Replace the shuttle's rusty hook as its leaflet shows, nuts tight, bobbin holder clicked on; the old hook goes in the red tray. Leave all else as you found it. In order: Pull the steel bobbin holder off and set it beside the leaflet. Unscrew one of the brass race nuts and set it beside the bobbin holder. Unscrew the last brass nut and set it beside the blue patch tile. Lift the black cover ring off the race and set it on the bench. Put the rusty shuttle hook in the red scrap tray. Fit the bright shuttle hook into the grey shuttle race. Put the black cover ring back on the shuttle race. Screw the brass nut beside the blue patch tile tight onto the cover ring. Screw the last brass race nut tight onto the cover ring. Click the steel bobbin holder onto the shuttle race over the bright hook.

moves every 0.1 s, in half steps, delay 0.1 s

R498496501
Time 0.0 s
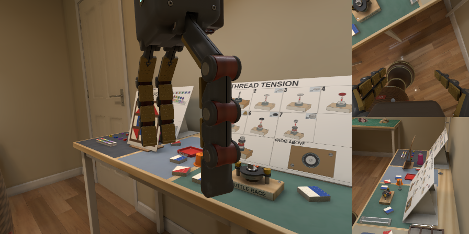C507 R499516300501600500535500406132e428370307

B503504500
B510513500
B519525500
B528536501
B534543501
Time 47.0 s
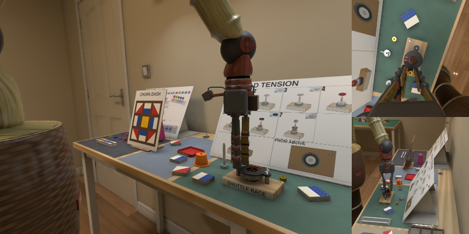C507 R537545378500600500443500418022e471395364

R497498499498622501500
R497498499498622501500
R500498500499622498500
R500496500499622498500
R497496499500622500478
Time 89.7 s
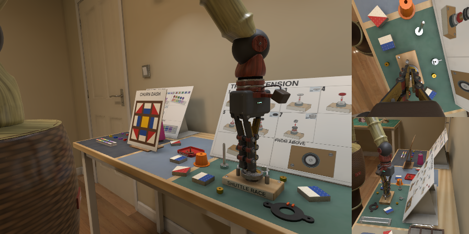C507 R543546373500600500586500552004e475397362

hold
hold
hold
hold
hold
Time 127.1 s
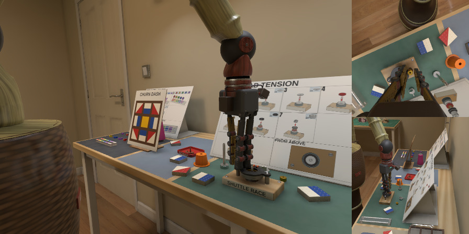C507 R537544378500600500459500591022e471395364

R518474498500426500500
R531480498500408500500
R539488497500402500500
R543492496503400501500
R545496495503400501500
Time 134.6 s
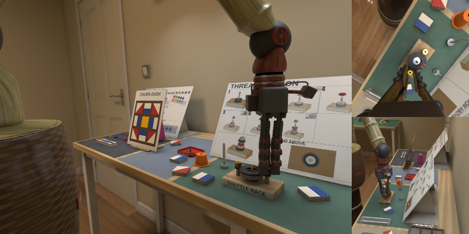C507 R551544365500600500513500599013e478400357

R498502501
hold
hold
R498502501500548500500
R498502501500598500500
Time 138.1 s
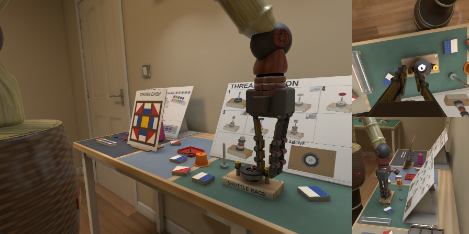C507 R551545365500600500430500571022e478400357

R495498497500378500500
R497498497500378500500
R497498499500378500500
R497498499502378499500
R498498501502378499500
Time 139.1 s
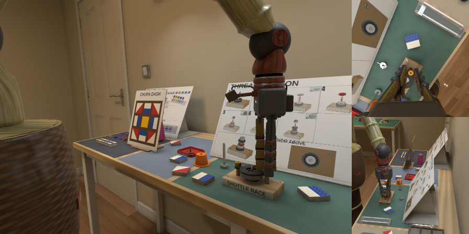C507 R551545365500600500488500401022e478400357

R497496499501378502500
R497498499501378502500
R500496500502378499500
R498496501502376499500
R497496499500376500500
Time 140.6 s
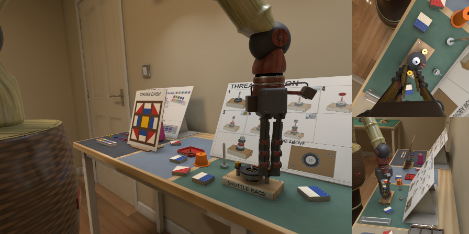C507 R550545365500600500514500599016e478400357

hold
hold
hold
hold
R498496501500550500500
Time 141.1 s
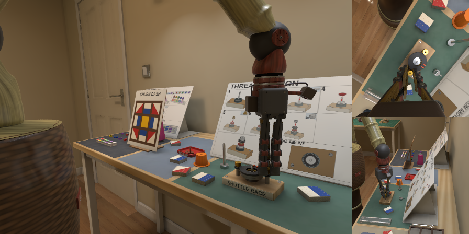C507 R550545365500600500513500599013e478400357

R498496501500598500500
R498496501499620498500
R498496501497620499500
R498496501498622501500
R498496501500622500500
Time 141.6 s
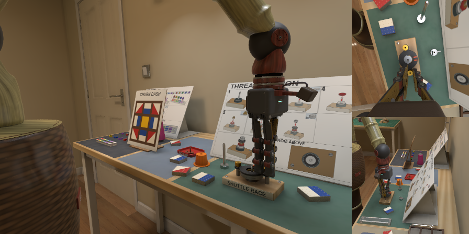C507 R551545365500600500586500552013e478400357

R496496501500622500500
R496496501498620501500
R496496501498620501500
R496496501500622500500
R496496501500622500500
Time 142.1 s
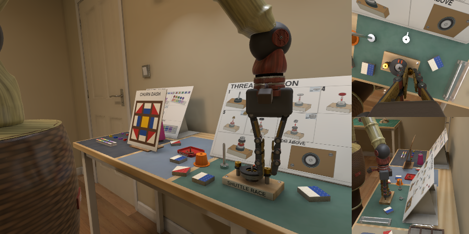C507 R551545365500600500584500446013e478400357

R497496503500622500500
R497496503498622501500
R497496503498622501500
R497496503500620500500
R497496503499620498500
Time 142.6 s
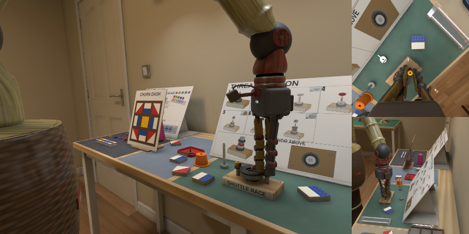C507 R551545364500600500489500401013e478400357

R497496503499622498500
R497496503499622498500
R499496503500622500500
R499496503500622500500
R499496503500622500500
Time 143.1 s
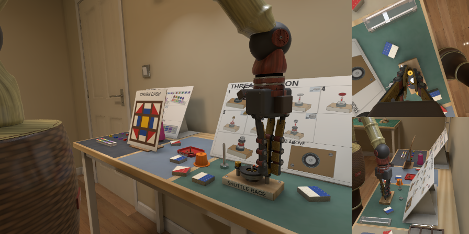C507 R550545364500600500406500466013e478400357

R499496503497620499500
R499496503497620499500
R499496503500622500500
R499496503500622500500
R499496503499614498510
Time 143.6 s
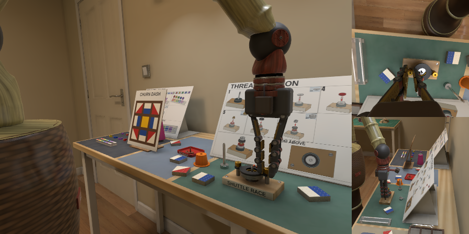C507 R550545365500600500428500569013e478400357

R499496503499578498509
R499496503500530500500
R499496503500462500500
R498496501500406500500
R498496501500382500500
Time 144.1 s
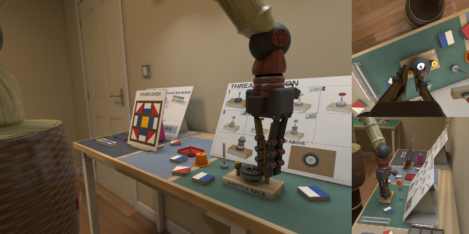C507 R551545365500600500447500585020e478400357

R497496499503378501500
R497496499503378501500
R497496499502378499500
R498498501502378499500
R498496501500376500500
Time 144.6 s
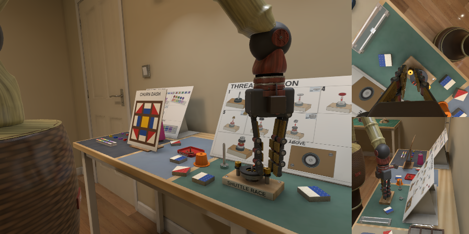C507 R550545365500600500401500489022e478400357

R498496501500376500500
R498496501502378499500
R497498499502378499500
R497496499500378500500
R497496499500378500500
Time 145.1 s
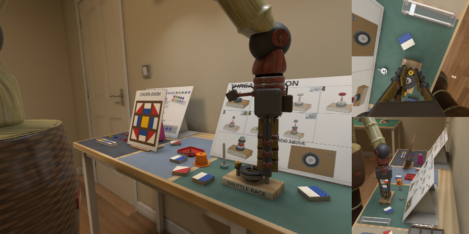C507 R551545365500600500467500406022e478400357

R498496501500378500500
R498496501500378500500
R498496501501378502500
R498496501501378502500
R498498501502378499500
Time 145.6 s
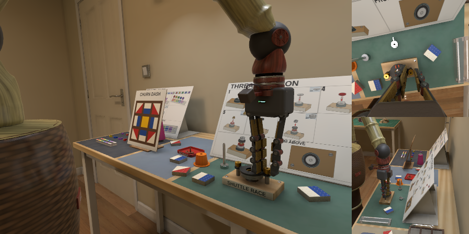C507 R551545365500600500570500429022e478400357

R498496501502378499500
R497496499502378499500
R497496499500376500500
R497498499500376500500
R498496501502378499500
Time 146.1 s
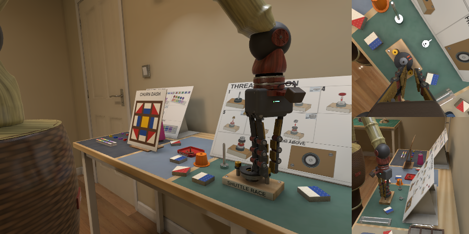C507 R550545365500600500594500533022e478400357

R498496501502378499478
R498496501500378500500
R498496501500386500500
R498496501500428500500
R497496499500472500500
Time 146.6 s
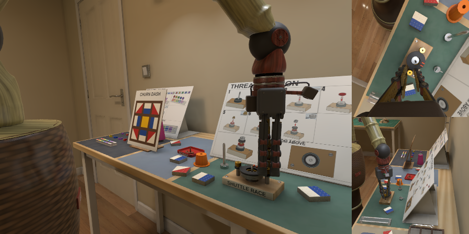C507 R551545365500600500518500598018e478400357

R498496501
hold
hold
hold
hold
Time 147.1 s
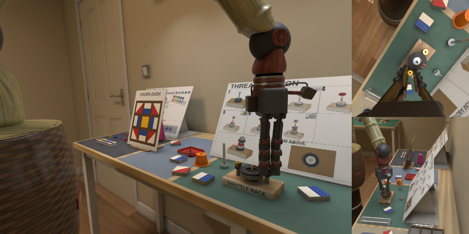C507 R551545365500600500513500599014e478400357

R498496501500550500500
R498496501500600500500
R498496501500620500500
R496496501499620498500
R496496501497620499500
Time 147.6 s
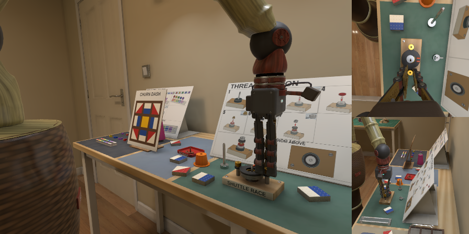C507 R551545365500600500572500569013e478400357

R496496501498622501500
R496496501500622500500
R497496503500622500500
R497496503500620500500
R497496503500620500500
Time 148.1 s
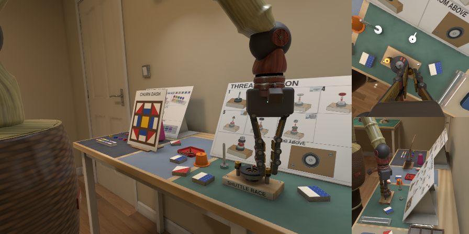C507 R551545364500600500594500466013e478400357

R497496503500622500500
R497496503498622501500
R497496503498622501500
R497496503500622500500
R497496503499622498500
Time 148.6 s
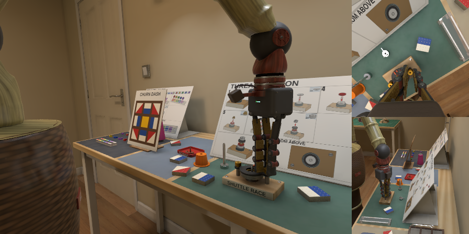C507 R550545364499600500511500401013e478400357

R499496503499620498500
R499496503499620498500
R499496503500622500500
R499498503500622500500
R499498503497622499500
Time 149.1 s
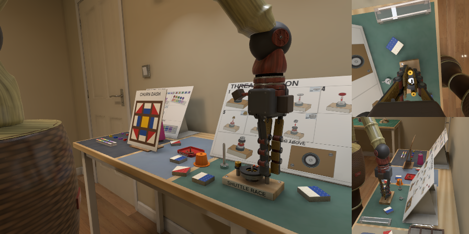C507 R550545364500600500416500446013e478400357

R499498503497622499500
R499498503500622500500
R499498503500620500500
R499498503499620498500
R499498503499622498500
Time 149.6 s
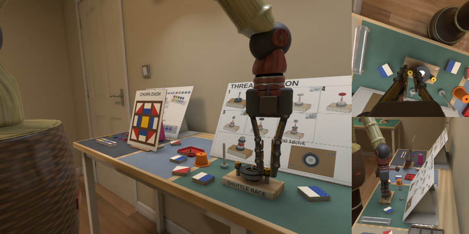C507 R550545365500600500414500551013e478400357

R498498501499614498510
R498498501500578500509
R498498501500530500500
R498496501500462500500
R498496501500408500500
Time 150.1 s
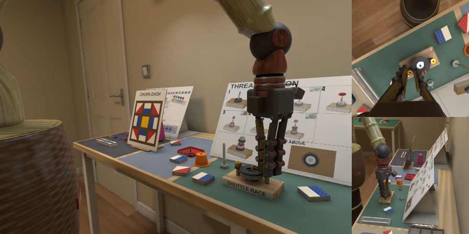C507 R551545365500600500462500593022e478400357

R498496501500382500500
R498496501502378499500
R496496499502378499500
R497496499502378499500
R498496501500378500500
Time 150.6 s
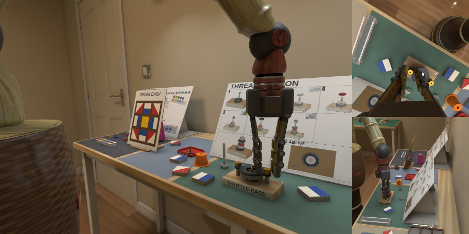C507 R550545365500600500401500512023e478400357

R498498501500380500500
R498498501500380500500
R497496499502378499500
R496496499503378501500
R497496499501378502500
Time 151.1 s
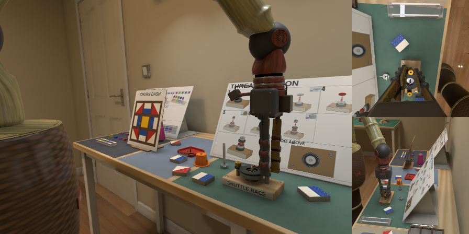C507 R550545365500600500446500416023e478400357

R500496500500378500500
R498496501502378499500
R498496501502378499500
R497496499500378500500
R498496501500378500500
